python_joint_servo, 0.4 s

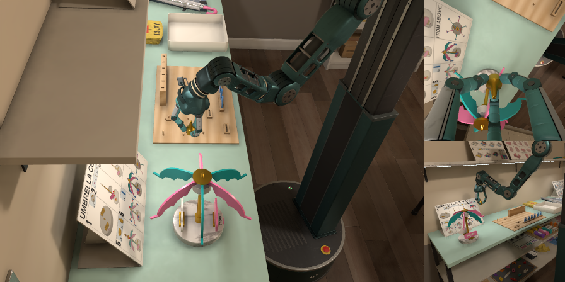R joints -10 33 95 -21 -91 -155, 585 44 282, 1 -1 -100, -92 39 -2, 22, tips 0 -20 152, 17 10 152, -16 9 152. Torso joints 833. Base. Camera 881 903 1183, -27 -64 -72, -94 32 7
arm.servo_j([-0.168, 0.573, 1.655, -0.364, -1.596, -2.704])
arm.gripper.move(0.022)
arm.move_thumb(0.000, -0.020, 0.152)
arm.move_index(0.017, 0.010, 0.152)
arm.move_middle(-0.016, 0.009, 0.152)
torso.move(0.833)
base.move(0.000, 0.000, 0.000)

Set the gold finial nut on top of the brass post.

arm.servo_j([-0.392, 0.670, 1.568, -0.399, -1.623, -2.655])
arm.gripper.move(0.007)
arm.move_thumb(0.000, -0.012, 0.148)
arm.move_index(0.008, 0.003, 0.147)
arm.move_middle(-0.006, 0.001, 0.147)
